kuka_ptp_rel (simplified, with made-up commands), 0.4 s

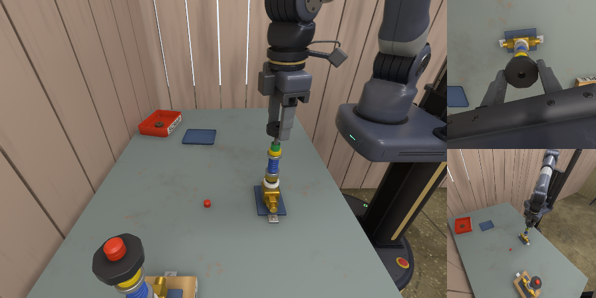R joints -36 38 71 0 72 -156, 469 302 219, -1 0 -100, -21 98 0, 49. Torso joints 517. Base. Camera 567 712 444, 4 -83 -56, -100 -2 -3

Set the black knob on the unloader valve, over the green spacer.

PTP_REL {A1 -0.04, A2 1.00, A3 1.23, A4 0.00, A5 -2.23, A6 0.02}
GRIP(39.1)
